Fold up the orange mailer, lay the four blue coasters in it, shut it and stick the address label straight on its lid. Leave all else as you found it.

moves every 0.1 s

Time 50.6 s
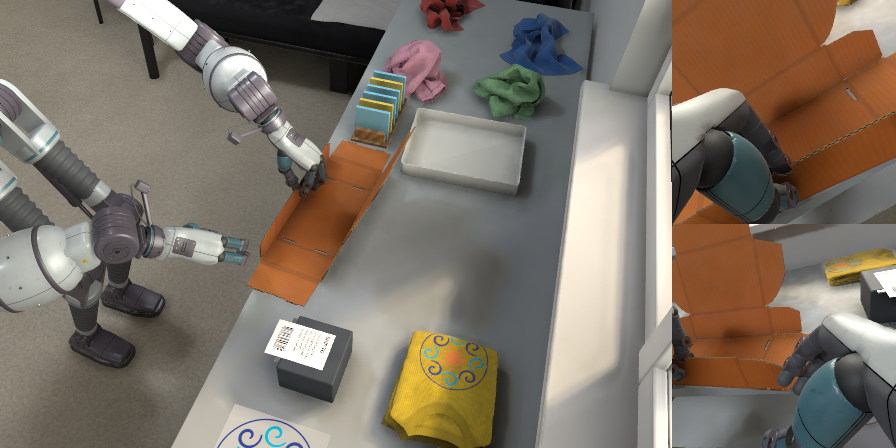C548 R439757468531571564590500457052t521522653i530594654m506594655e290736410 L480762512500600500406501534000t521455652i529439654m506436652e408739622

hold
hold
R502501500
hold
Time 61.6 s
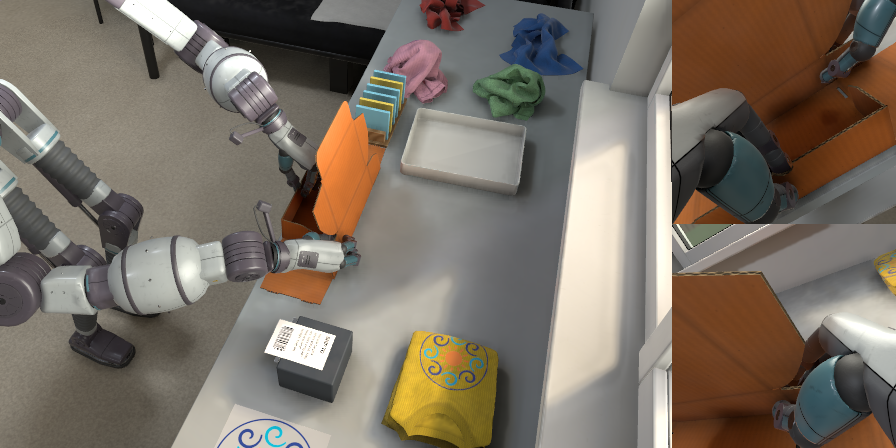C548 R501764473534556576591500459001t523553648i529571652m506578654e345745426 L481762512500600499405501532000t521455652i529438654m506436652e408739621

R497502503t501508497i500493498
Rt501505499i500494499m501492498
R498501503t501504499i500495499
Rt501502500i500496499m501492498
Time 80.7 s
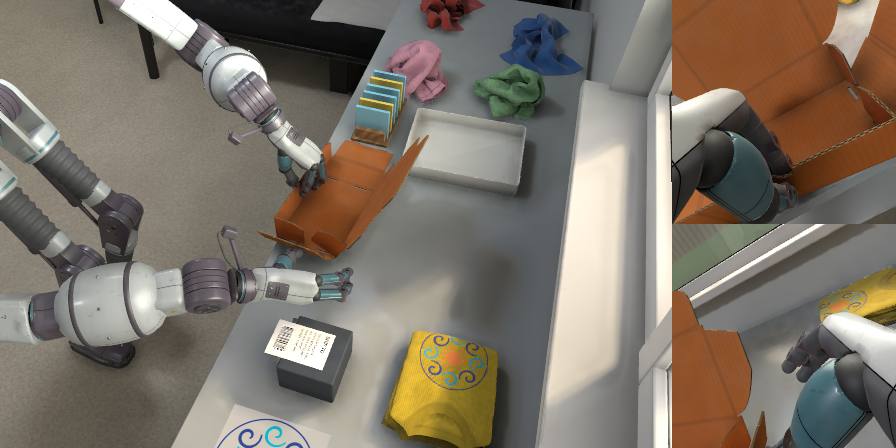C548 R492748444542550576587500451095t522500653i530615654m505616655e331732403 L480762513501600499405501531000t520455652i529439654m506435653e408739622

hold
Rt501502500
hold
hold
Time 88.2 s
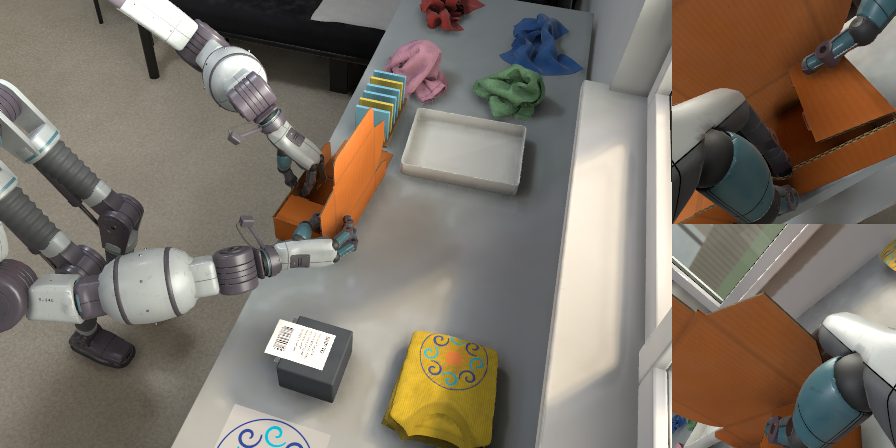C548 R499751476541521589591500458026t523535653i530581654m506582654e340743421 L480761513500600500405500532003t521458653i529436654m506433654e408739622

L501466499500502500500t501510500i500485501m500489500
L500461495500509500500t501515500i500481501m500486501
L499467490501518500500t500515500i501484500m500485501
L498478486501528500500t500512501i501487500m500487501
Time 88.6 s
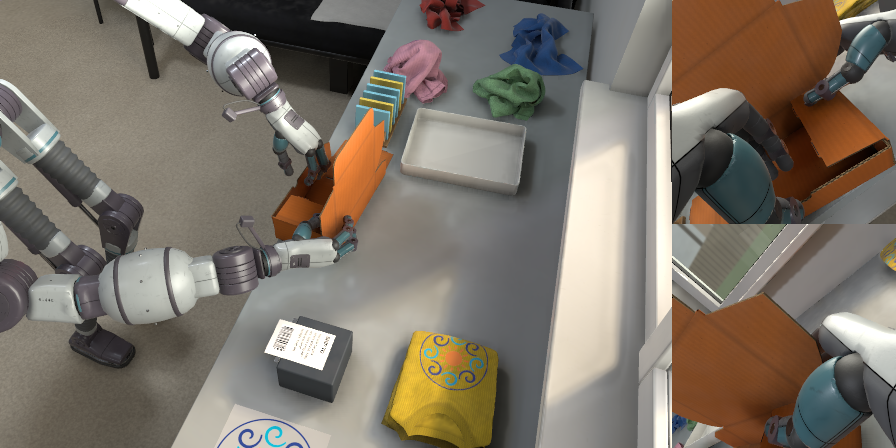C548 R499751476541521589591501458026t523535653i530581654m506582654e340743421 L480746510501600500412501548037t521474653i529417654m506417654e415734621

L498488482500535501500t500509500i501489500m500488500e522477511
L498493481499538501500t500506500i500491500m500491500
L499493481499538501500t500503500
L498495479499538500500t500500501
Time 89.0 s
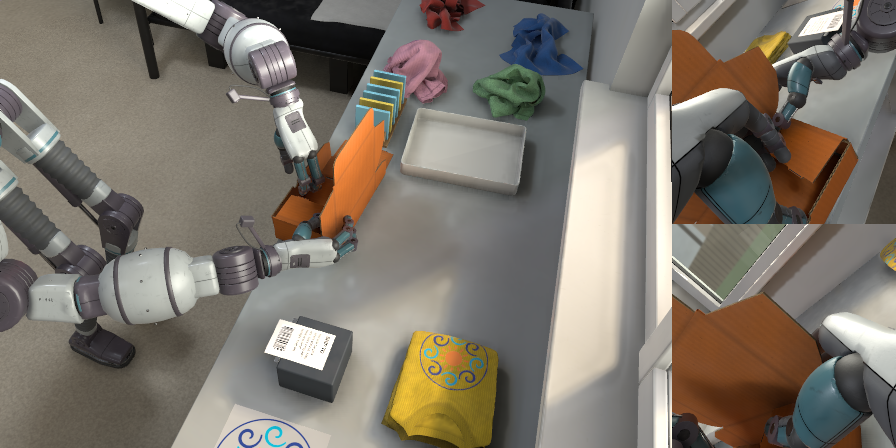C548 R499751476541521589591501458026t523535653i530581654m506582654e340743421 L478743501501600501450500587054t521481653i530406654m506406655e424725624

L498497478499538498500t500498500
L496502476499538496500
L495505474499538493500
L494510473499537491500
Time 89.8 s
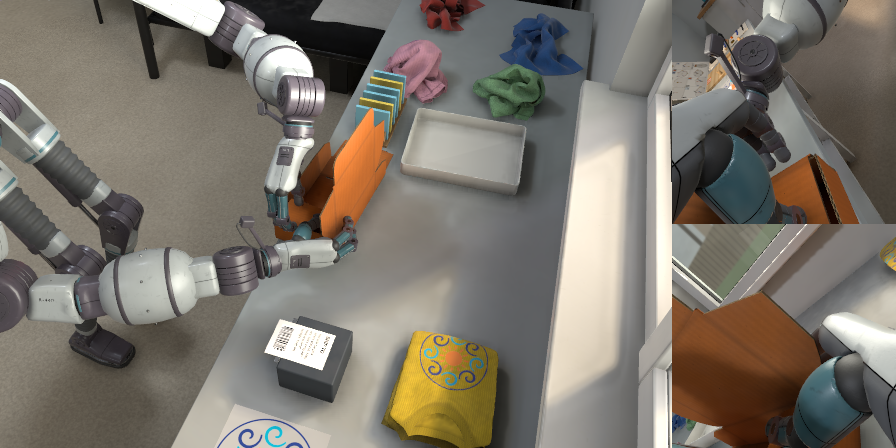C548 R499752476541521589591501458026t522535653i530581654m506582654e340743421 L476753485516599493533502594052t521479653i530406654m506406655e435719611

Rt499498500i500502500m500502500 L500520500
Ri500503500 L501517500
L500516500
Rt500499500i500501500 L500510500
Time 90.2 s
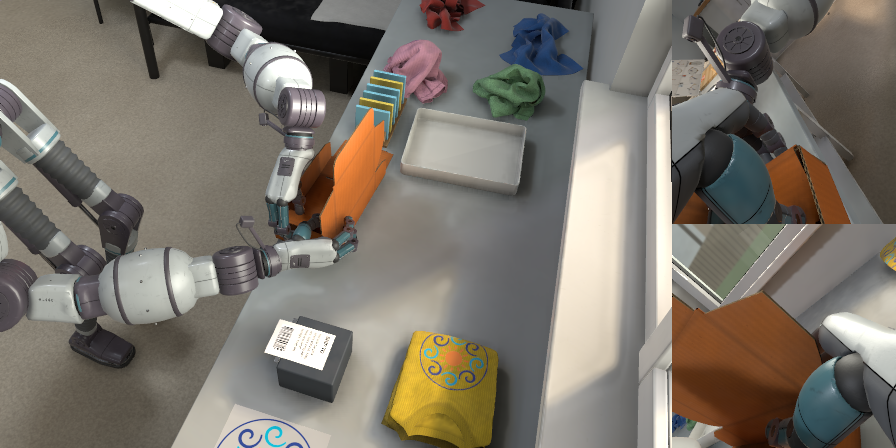C548 R499752476541521589591501458030t521533653i530583654m506583654e340743421 L476759484515599493533502594052t521478653i530406654m506406655e433722611

Lt500500501
hold
Lt501500501
L500502500t501500500i500501500m500502500
L500505499i500505500m500505500
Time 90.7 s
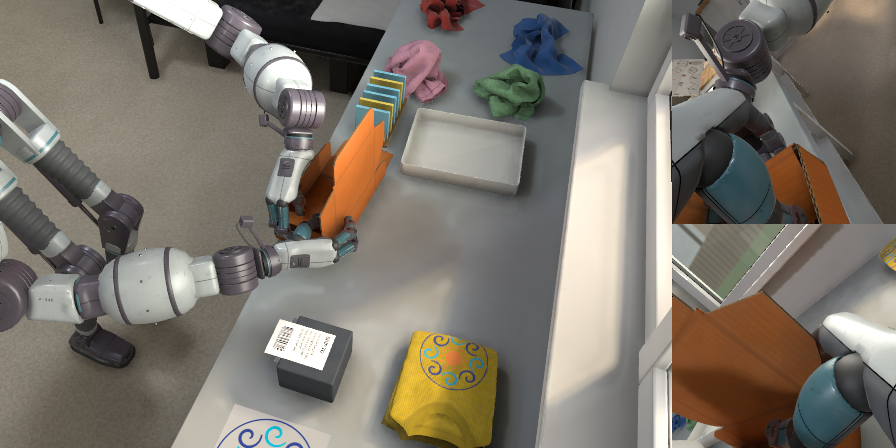C548 R499751476541521589591500458030t521533653i530583654m506583654e340743421 L476760485516599493533502594052t521478654i530406654m506406655e432722611

L499509499
L499512498i500505500m500505500
L499513497i500505500m500501500
L498512497
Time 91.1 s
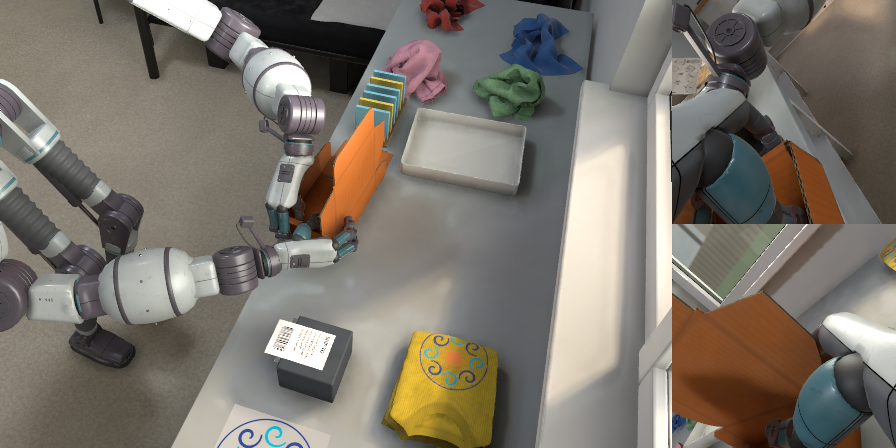C548 R499751476541521589591500458030t521533653i530583654m506583654e340743421 L476764484516599493533502594047t521479653i530412654m506411655e431723610

L498510497i500505500
L498508496i500505500
R500499499499500500500 L499507496i500505500
R498496495495500502500 L499505496i500505500
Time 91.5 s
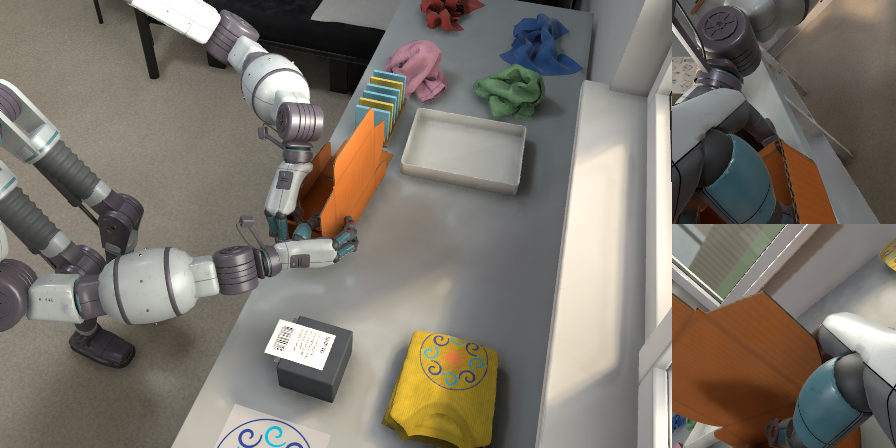C548 R499751476541521589591500458030t521533653i530583654m506583654e340743421 L475767482515599493533502594044t521479653i530418655m506411655e431725609

R497493491491500504500e501486478 L499503497i500505500
R496494488491500504500 L498503497i500505500
R496497488493500503500 L499503497t500495500i501500500m500501500
R495499488495500503500 L499503497t501489499i500502499m500502499
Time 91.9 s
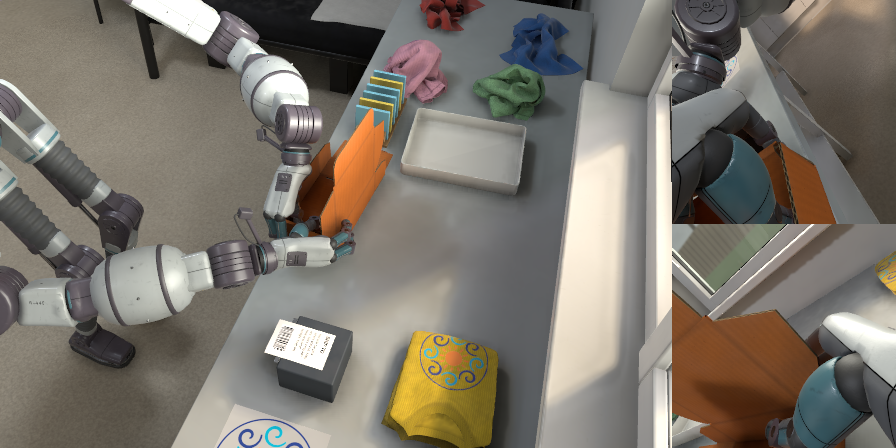C548 R497750472540533586591500458030t521533653i530583654m506584654e339739414 L474767481516599493533501595045t520482654i530423655m506411655e431725608

R496499489496500502500 L499502498t501489499i500502499
R497500493 Li500504499m500502499
L500501499t502492499i500505499m500502500
Lt502491499i500506498m500502500
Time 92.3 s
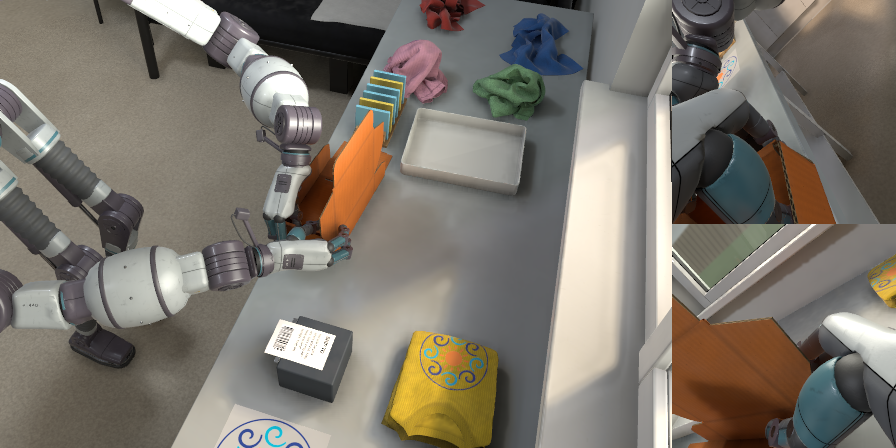C548 R496750469539537584591500458030t521533653i530583654m506584654e338738412 L474767481516599493533501595039t520477653i530422655m506413654e431725608

L500501500t502490499i500507498m500502500
Lt501490499i500508498m500503500
Lt501490499i500508498
Lt501490499i499510498m500503500
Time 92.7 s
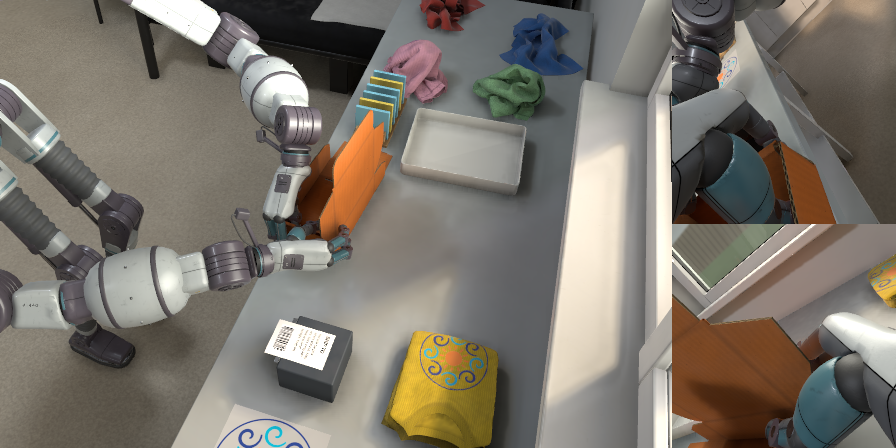C548 R496750469539537584591500458030t521533653i530583654m506584654e338738412 L474767481516599493533501594032t521472653i530424654m506416654e431725608

Lt501490498i499511497m500503499
R500505500 Lt501490498i499512497m500503499
R500510500 Lt502489498i500512496m500504499
R500511500 Lt502488498i500512496
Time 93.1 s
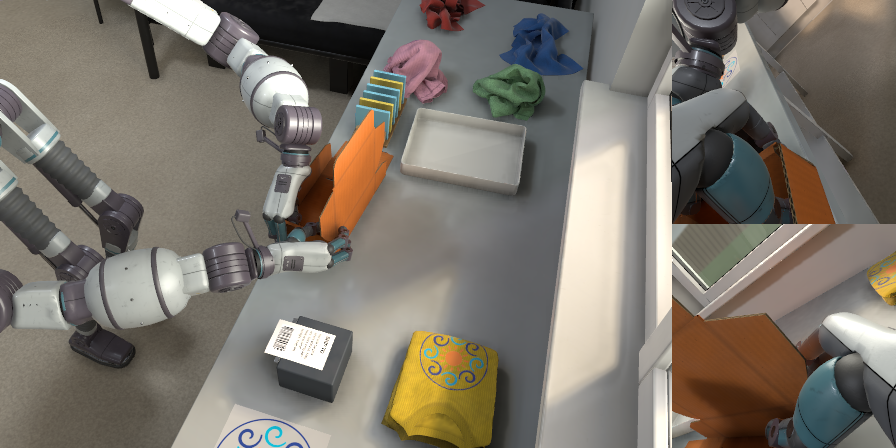C548 R496752469539537584591500458030t521533653i530583654m506584654e338738412 L474767481516599493533502595026t520470653i530426654m506420653e431725608

R501509500 Lt502486498i500513496m500503500
R500506500 Lt502485497i499513496
R500504500 Lt502484497i499515496m500503500
Rt497500500 Lt502482496i499517494m500504499
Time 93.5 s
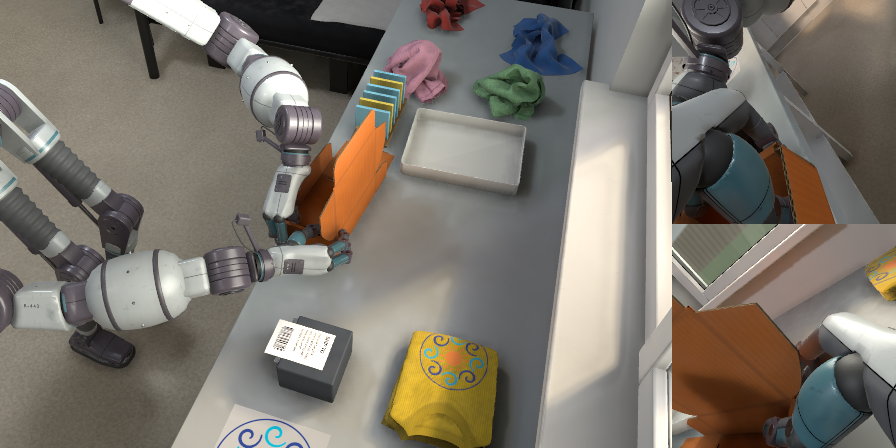C548 R496753469539537585591500458030t524533653i530583654m506584654e338738413 L474767481516599493533502595023t520469653i530427655m506423653e431725608

Rt496499500 Lt503481496i500518494m500504499
Rt495499500 Lt503480495
R500505500t494499500 Lt503479495i499518493
R500508500 Lt503478495i499519493m500504499
R500511500t493499500 Lt503477494
R500512500 Lt503478495i499517494
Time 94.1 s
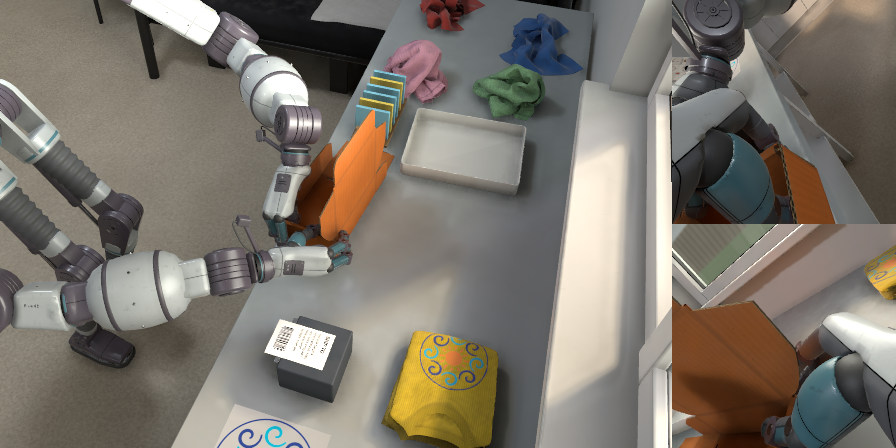C548 R496754469539536585591500458030t527533653i530583654m506584654e338738413 L474767481516598493533502595022t520469653i531428655m506424653e430725608

R500513500t489499499 Lt503480495i498515494m500503499
R500513501t486500499 Lt502481496
Rt484500499 Lt503482496i500514495m500502499
R500512501t482500499 Lt503483496
Rt480500499
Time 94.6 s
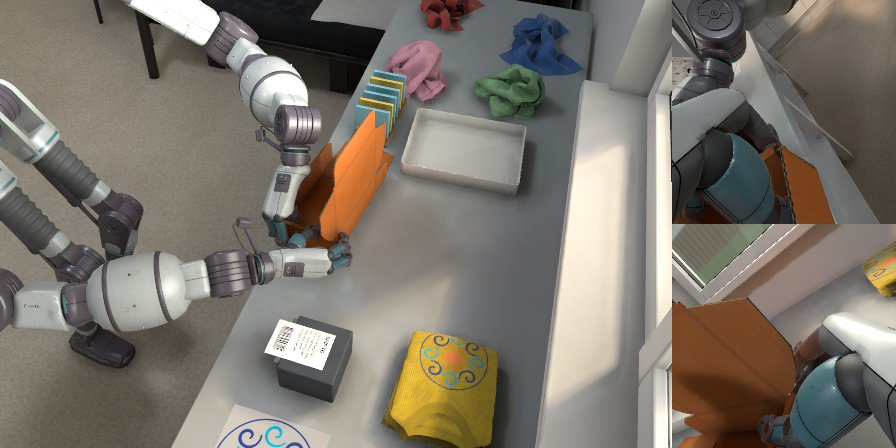C548 R496755469539536585591501458030t530533653i530583654m506584654e338738413 L474767481516598493533502595023t520469653i530428655m506424653e430725608

Rt478500499 Lt503484496
Rt477500498 Li499515494
Rt475500498
R500511501t474498497i500502500m500502500 Lt503481496i499517494m500503499
R499502500t473494497i500506500m500506500 Lt503479495i499518493m500504498
R498493498t472489496i500509500m500509500 Lt504478495
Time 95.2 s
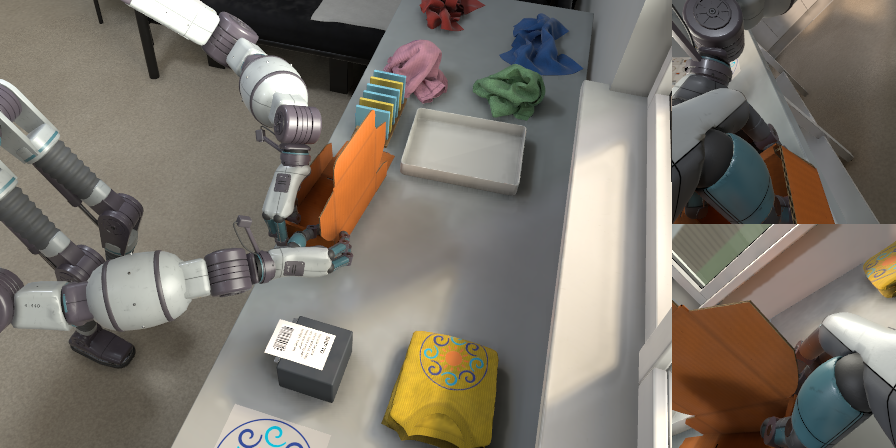C548 R496754469539536585591502458033t524532653i530586654m506586654e339738413 L474767481516598493533502595023t520469653i529428655m506424653e430725608

R496486493t475486496i500509500m500509500 Li500519492
R493482485t481485497
R488481475t487487498
R485482465e484480472
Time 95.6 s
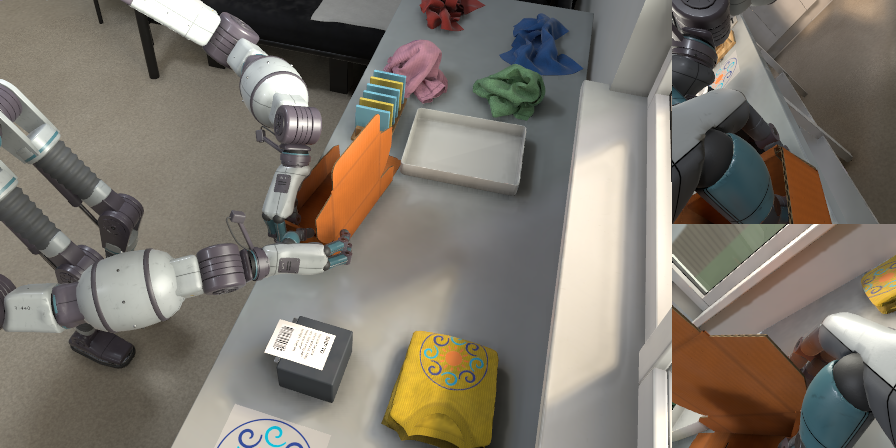C548 R493747463539537584591501458056t501518650i530594654m506594654e335736408 L474767481516599493533502594021t519467653i531429654m506424653e431725608

R486480461t513500502
R491482462t519505503
R510489470501499500500t519506503 L500502500t504488497i498512495m500502499
R529494476502499499500t510505501 L500504500t503490498
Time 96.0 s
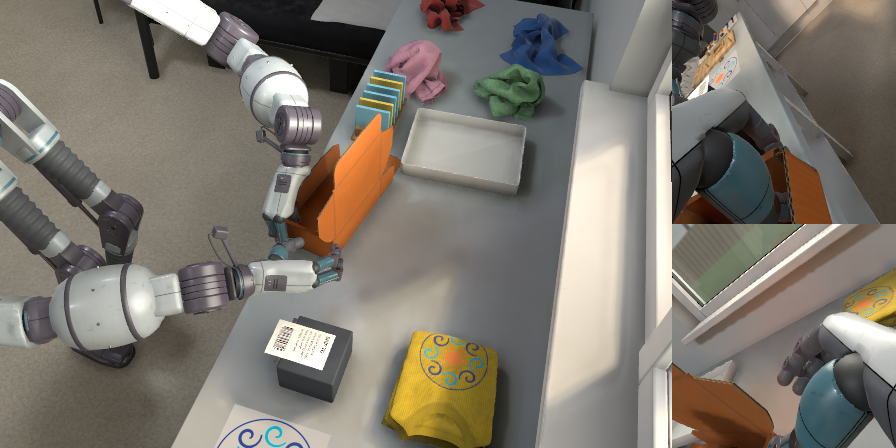C548 R490740448539537584591500458055t516519653i530594654m506595654e332728399 L474767481516598493533502594016t520465653i530431654m506425652e431725608

R540498481502500499500 L501505500i499512496m500501500
R539499483502501499500t502501500 L501506501t504487497i500513496m500502500
R525500490 Lt504485496i500515494m500503499
Lt505483495i499516493
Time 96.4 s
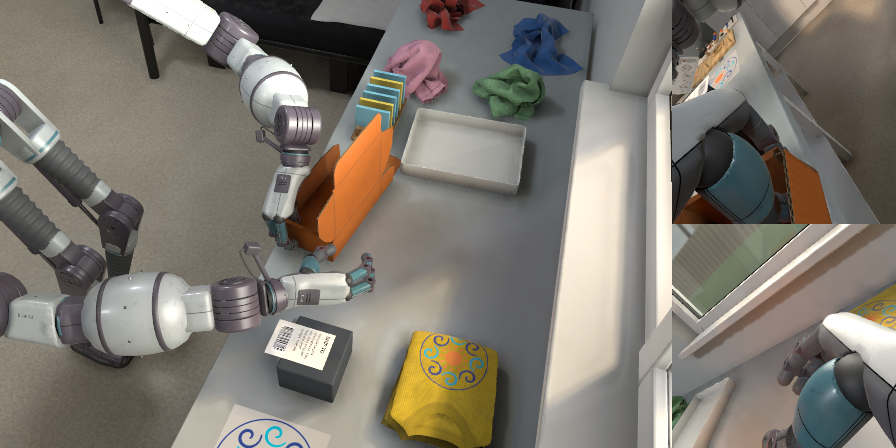C548 R505738442539533586591500459053t521522653i530595654m506595654e346729404 L474767481516598493533502594016t520465653i530431654m506425653e430725608

R501501499
Lm500503499
L501506500i500515494
hold
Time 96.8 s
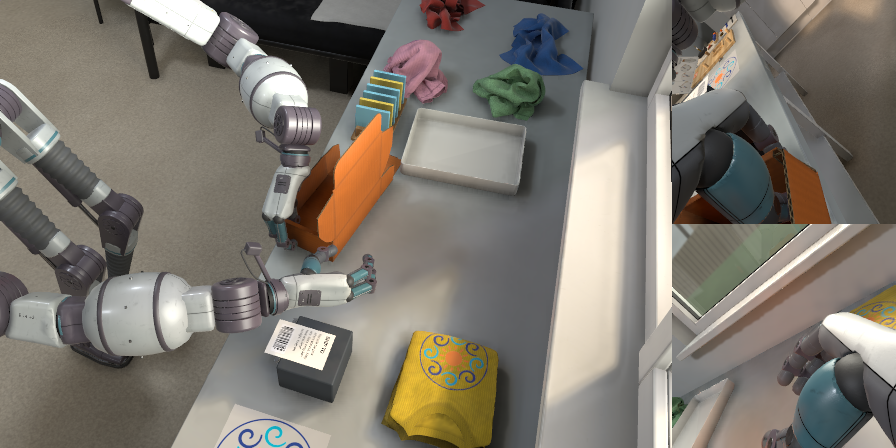C548 R505738441540534585591500458053t521522653i530595654m506595654e346728404 L474768480516598493533501594015t520464652i529432654m506426652e430725608

hold
L501506501
hold
R494502502 L501505501t502492498i499508497m500501499
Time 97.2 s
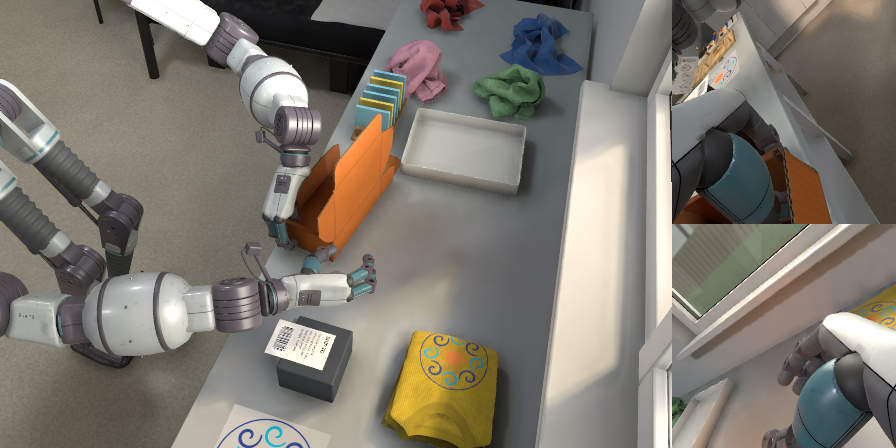C548 R505738441540534585591500458053t521522653i530595654m506595654e346728404 L474768480516598493533501594014t520463652i530432654m506426652e430725608

R479503507499502501500 L501503501t500499500i500501500m500501500
R466504511498504501500 L501501503498502501500t500501500i500499500m500499500
R461504513498505501500 L502498505494506503500
R470506518499504501500 L503496506490507505500t500501500i500499500m500499500
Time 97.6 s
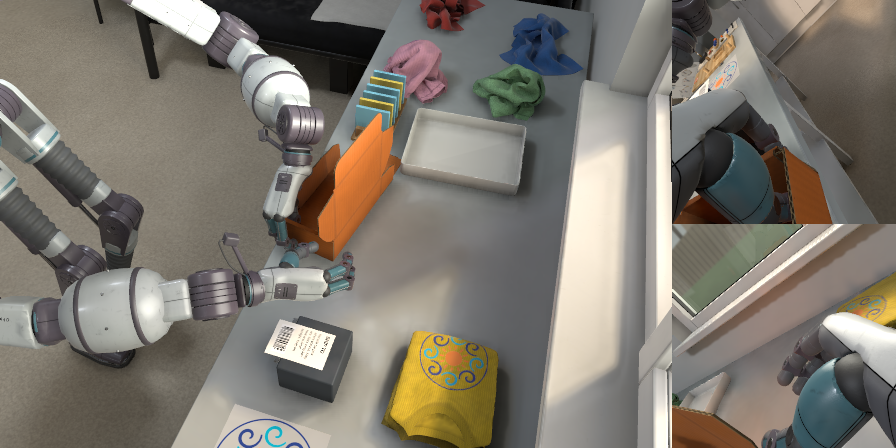C548 R493740445544536582588500453053t521522653i530595654m506595654e333729400 L474767481514598489536505593017t520464652i530430654m506425652e430725609

R489510528499502501500 L504496504487504506500t500501500m500498500
R507514536 L504498502487501507500t500505500i500496499m500495500
R516515537 L503501501489500507500t501506500i500490499m500494501
R515512528 L503501501491500505500t501505501i500487500m500494502
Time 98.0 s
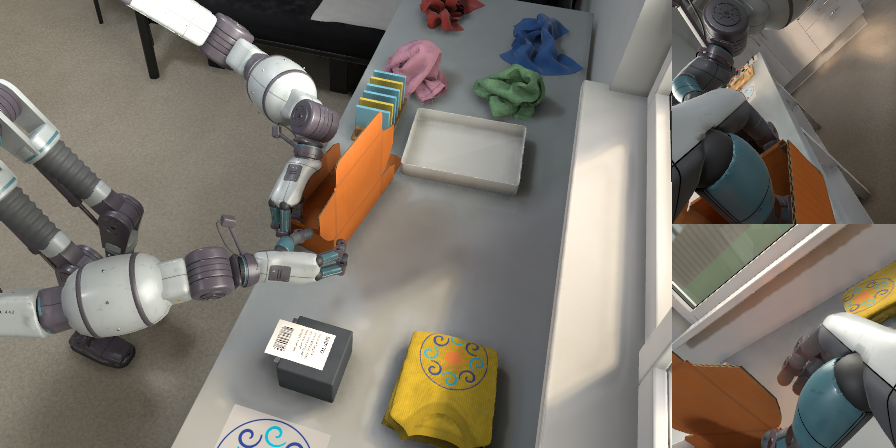C548 R493745458545537581588500452053t521522653i530595654m506595654e333735408 L475766482504596472538525589025t520469652i530426653m506421652e426728611

R508506514 Lt501501501
R501502503 Li500496501
L499502499t501501501m500499500
Lm500499500
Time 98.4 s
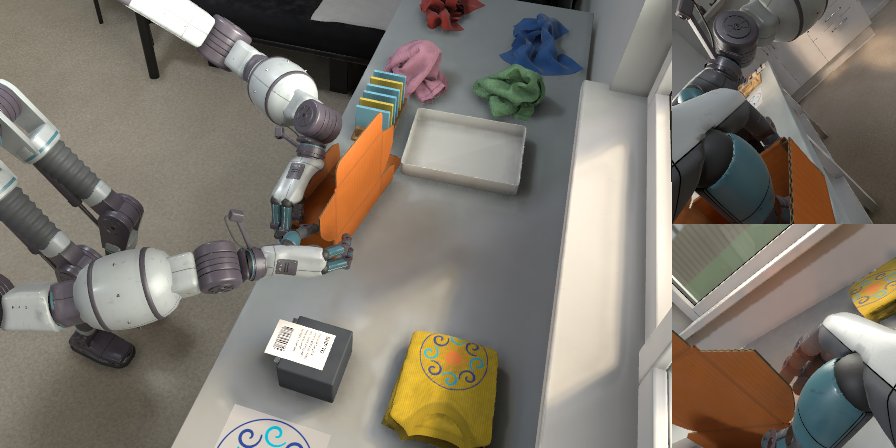C548 R495746462545537581588500452053t521522653i530595654m506595654e335737411 L475765482502595468538529588031t520469653i530416654m506417654e425729612

Lt502502501
R501501501 Lt501501501i500501500m500501500
R505505508 Li500504500m500504500
R509509516 L499503499t500501500i500505500
